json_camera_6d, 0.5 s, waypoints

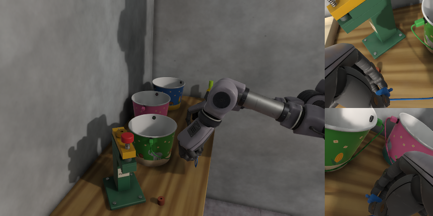R 137 88 1125, -9 94 33, -83 -26 50, 8, tips 15 34 124, 21 58 125, 5 58 125, -12 41 58, -27 38 54. L 98 143 810, 21 76 61, 94 -32 8, 8, tips 15 -32 125, 21 -55 126, 5 -56 125, -12 -43 56, -28 -40 51. Base. Camera 627, 4 -91 -41
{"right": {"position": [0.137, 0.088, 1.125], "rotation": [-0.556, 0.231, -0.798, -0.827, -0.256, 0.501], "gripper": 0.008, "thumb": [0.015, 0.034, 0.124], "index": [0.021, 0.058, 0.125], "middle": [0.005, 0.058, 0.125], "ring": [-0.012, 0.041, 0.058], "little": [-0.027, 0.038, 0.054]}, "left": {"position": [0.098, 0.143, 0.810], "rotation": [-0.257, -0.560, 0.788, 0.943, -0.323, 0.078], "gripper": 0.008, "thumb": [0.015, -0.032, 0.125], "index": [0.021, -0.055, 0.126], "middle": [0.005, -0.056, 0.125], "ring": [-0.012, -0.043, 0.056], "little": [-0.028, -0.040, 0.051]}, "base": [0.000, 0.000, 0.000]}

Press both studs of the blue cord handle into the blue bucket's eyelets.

{"right": {"position": [0.164, 0.007, 1.051], "rotation": [-0.335, 0.243, -0.911, -0.940, -0.149, 0.306], "gripper": 0.000, "thumb": [0.018, 0.056, 0.116], "index": [0.020, 0.046, 0.121], "middle": [0.005, 0.048, 0.120], "ring": [-0.011, 0.041, 0.057], "little": [-0.027, 0.040, 0.051]}, "left": {"position": [0.107, 0.100, 0.764], "rotation": [-0.186, -0.598, 0.779, 0.965, -0.260, 0.030], "gripper": 0.000, "thumb": [0.018, -0.056, 0.116], "index": [0.020, -0.043, 0.121], "middle": [0.005, -0.045, 0.120], "ring": [-0.012, -0.043, 0.056], "little": [-0.027, -0.040, 0.051]}, "base": [0.000, 0.000, 0.000]}
